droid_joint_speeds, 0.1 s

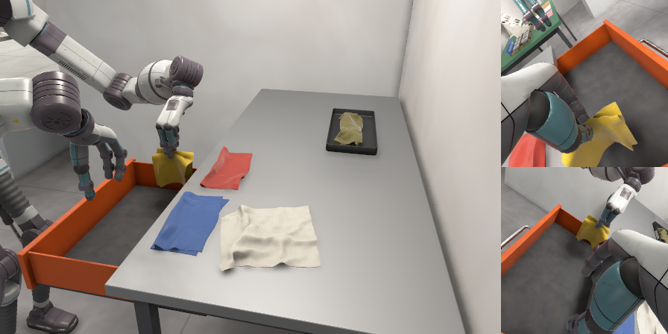R joints 88 60 -76 94 113 -69 -64, 665 -277 999, -1 1 -100, -1 100 1, 70, tips 21 13 153, 30 103 155, 5 103 154. L joints 54 28 -31 96 72 -89 -51, 669 89 916, 3 -1 -100, -1 100 -1, 0, tips 22 -50 152, 24 -70 154, 9 -56 79. Torso joints 516. Base. Camera 1188 -982 1435, -22 87 -44, 97 24 0

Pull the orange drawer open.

[-0.01, 0.04, 0.02, 0.01, 0.01, -0.01, -0.03, 0.41, 0.000, 0.000, 0.000, 0.000, 0.000, 0.000, 0.000, 0.000, 0.000, -0.07, -0.01, -0.04, -0.03, -0.06, 0.10, -0.08, 1.00, 0.000, 0.000, 0.000, 0.000, 0.000, 0.000, 0.000, 0.000, 0.000, 0.000, 0.000, 0.000, 0.00]
